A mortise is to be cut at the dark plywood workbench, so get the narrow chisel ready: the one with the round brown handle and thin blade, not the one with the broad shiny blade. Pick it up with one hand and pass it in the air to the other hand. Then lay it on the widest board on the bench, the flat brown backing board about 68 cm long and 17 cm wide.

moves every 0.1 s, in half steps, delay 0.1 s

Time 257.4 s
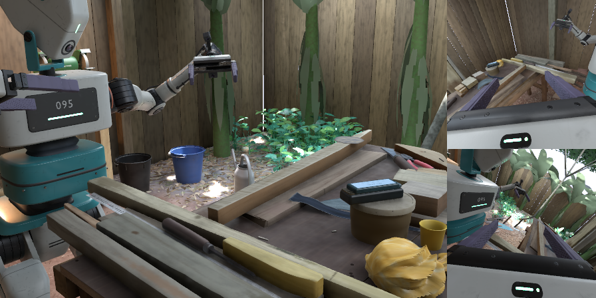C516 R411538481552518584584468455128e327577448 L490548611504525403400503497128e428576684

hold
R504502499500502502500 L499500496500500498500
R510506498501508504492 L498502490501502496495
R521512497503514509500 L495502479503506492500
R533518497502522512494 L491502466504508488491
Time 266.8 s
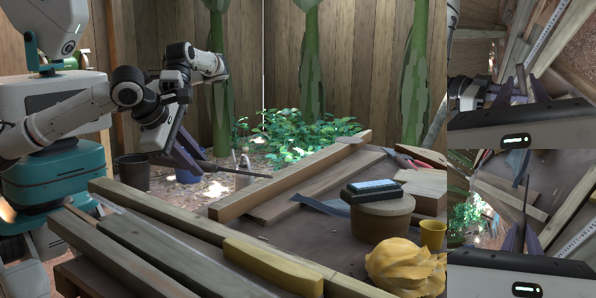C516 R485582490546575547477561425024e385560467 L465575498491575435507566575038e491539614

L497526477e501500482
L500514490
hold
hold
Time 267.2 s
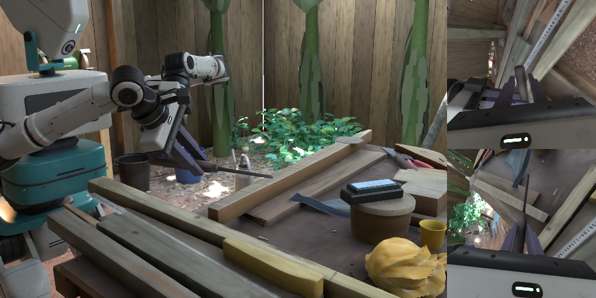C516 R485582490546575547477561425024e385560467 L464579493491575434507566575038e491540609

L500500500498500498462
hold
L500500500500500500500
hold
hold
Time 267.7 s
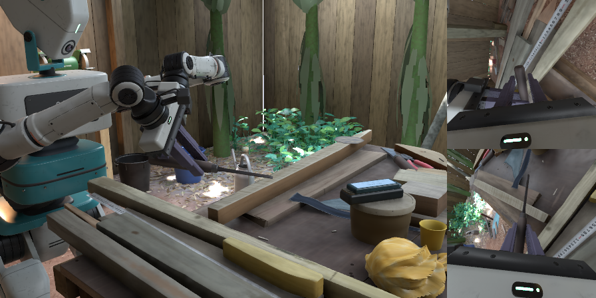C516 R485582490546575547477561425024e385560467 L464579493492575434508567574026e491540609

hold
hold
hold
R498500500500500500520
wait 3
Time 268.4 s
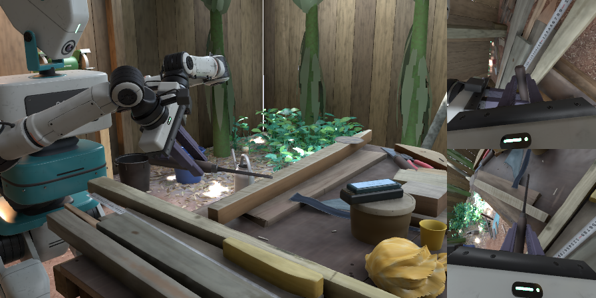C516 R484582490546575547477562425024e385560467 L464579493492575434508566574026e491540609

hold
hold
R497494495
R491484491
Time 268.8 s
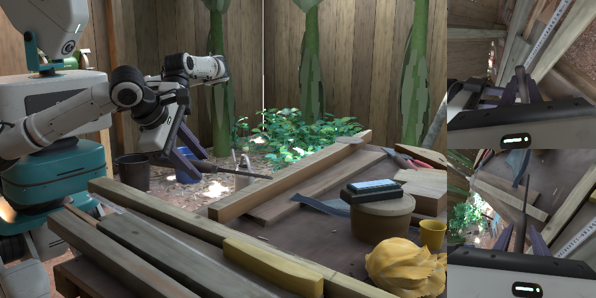C516 R484582490546575547477562425044e385560467 L464580493491575434507566575026e491540609

R483472481496502501500 L504498503500498500500
R472464474490506500500 L511500506502492500500
R468462469482510501505 L520502513504484499500
R468468471476514500500 L531504521508476499500
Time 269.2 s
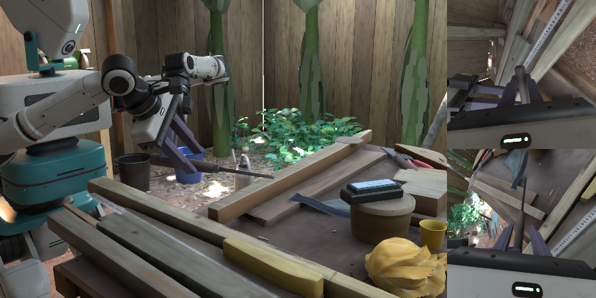C516 R482577487546577545475560424044e382557464 L465579494492575434506566575026e491540610

R469472475471516502510 L541504526510472500500
R467476475471516502500 L545504527510470500500
R467476477473516502504 L546504529510468500500
R467480477473514502500 L544504531512466500500
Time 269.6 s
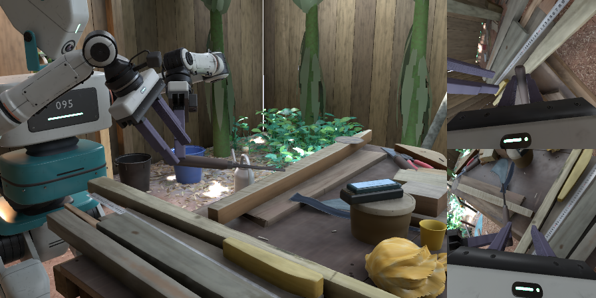C516 R475570481549584524466544417054e376551460 L472580498504579439492561579026e490537611

R472482482478512501500 L544506531512466498500
R480488487486508500500 L544506529512468498500
R489494494494504501500 L544506529510468500500e492478497
R496498497498502502500 L544504531510468500500e493480495
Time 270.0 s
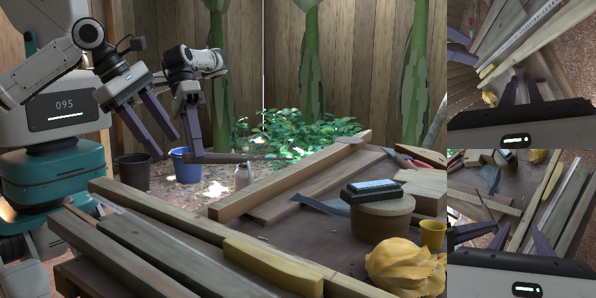C516 R468566476551586503457528414058e372547458 L483582506520585451469553579026e490534611

R500500500500500500503 L542504533512468500500
R500500500500500500500 L542504531512468500500
L542504531512468498500
L542506533512468498500
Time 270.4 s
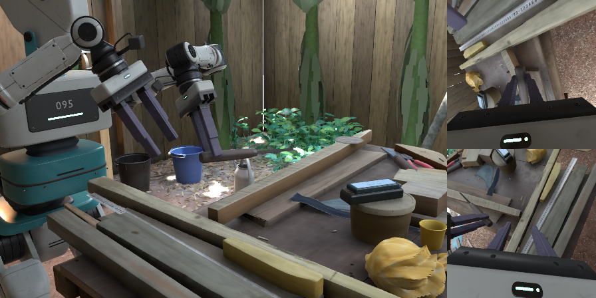C516 R467566476550586501456527414058e372546458 L493583513530588464450547573026e488531610

L544516531510468500500
L548532531508472499500
L545552527506480499500
L530570513
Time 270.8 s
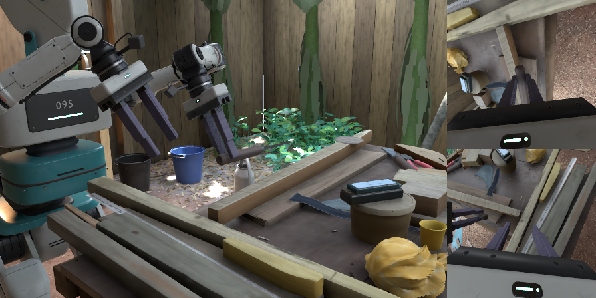C516 R467566476550586501456527414061e372546458 L501586519537590478436542564026e488531608

L518572503
L508564499e505516497
L504550499e503512494
L503534496
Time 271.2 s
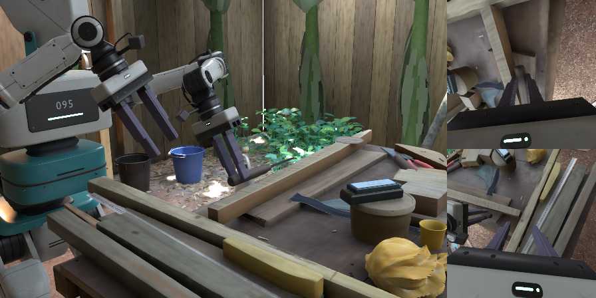C516 R467566476550587501456527414061e372546458 L508602521538591482432541561026e490537608

L504526499
L502518500
L502512500
hold
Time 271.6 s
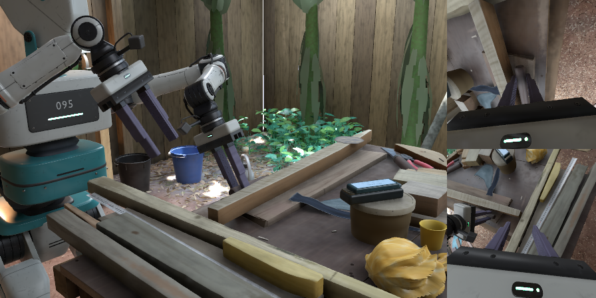C516 R467566476550587501456527414061e372546458 L508609521538591482432541561026e491539607

hold
L500502500502500498510
L500502500502500498505
hold
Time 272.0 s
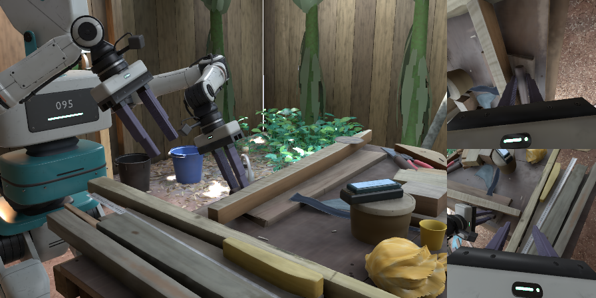C516 R467565476550586501456527414061e372546458 L509609521539591482432541561026e491539607

hold
hold
hold
L498502502
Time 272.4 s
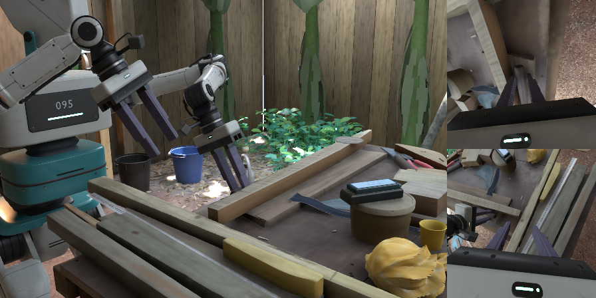C516 R467566476550586501456527414061e372546458 L509609521539590483432541561031e491539607

L493490503
L487476506
L483454508
L478438511500500500511
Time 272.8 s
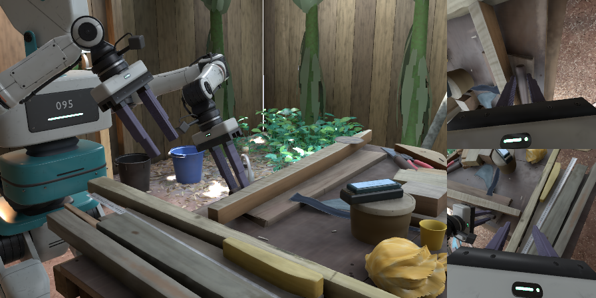C516 R467566476550587501456527414061e372546458 L507606521539591483432541561031e491538607

L474424510
L474416510500500500525
L474416510
L478422509500500502506e485462504
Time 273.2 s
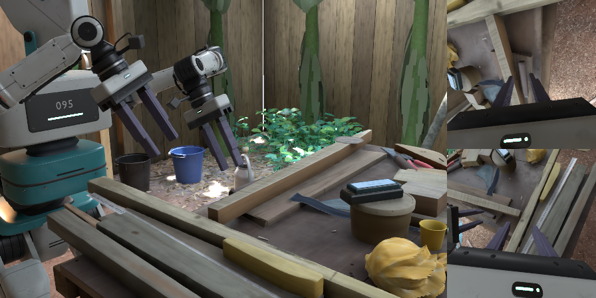C516 R467566476550586501456527414061e372546458 L502590524539590482432541561054e489532610

L485442506
L491464505
L498484502
L500494500
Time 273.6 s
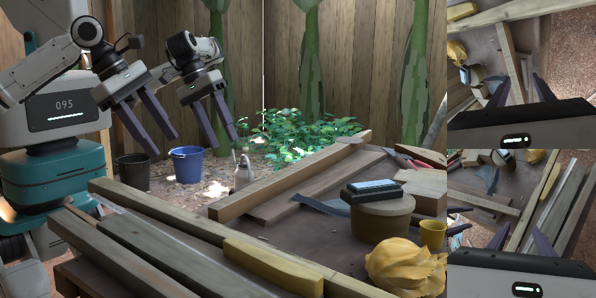C516 R467565476550586501456527414061e372546458 L498578525538591482432541561060e486526611

R500500500
hold
hold
hold
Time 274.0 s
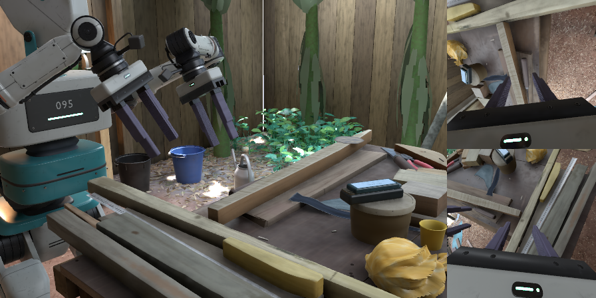C516 R467566476550586501456527414061e372546458 L498576525538591482432541561060e486526610

hold
hold
hold
hold
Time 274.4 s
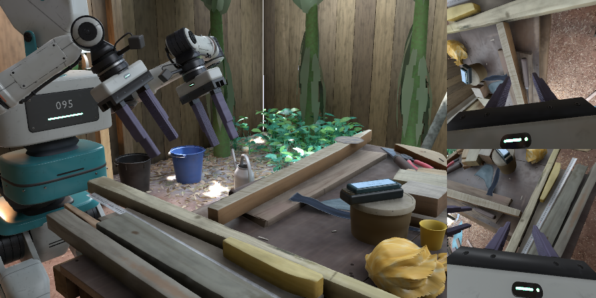C516 R467566476550586501456527414061e372546458 L498576525538591482432541561060e486526610

hold
hold
hold
hold
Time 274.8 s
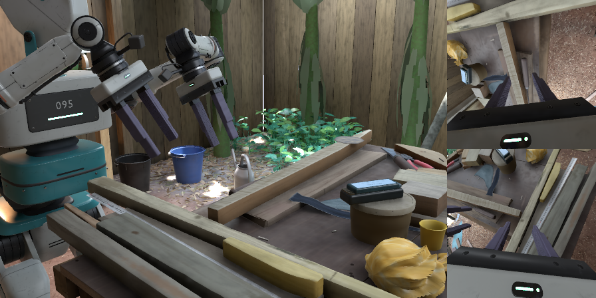C516 R467566476550586501456527414061e372546458 L498576525538591482432541561060e486526610

done
